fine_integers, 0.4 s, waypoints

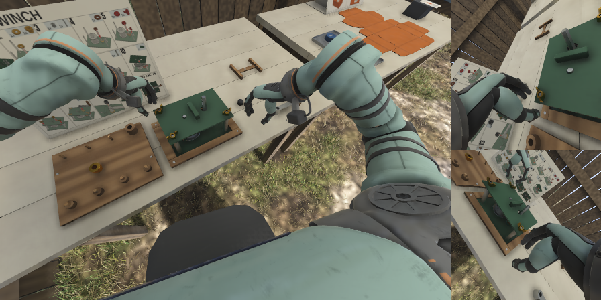R 382 -194 141, -2 0 -100, 87 50 -2, 32, tips 13 17 104, 20 62 105, 6 62 105. L 505 89 121, 0 0 -100, -91 42 0, 32, tips 13 -17 105, 20 -62 105, 6 -62 105. Base. Camera 151 -21 456, 43 -17 -89, -28 -96 5
38223,-19374,14145,-15615,-27032,191,3193,1270,1716,10445,1976,6159,10528,558,6179,10540,50468,8947,12114,16911,-26447,-32,3243,1284,-1674,10464,2034,-6164,10520,550,-6190,10482,0,0,0

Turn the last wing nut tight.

38233,-19389,14138,-15612,-27028,201,3125,1229,1678,10391,1993,6084,10510,579,6149,10512,50053,7506,10614,16930,-26425,-54,3225,1267,-1742,10459,1979,-6126,10516,547,-6199,10478,28,-29,5
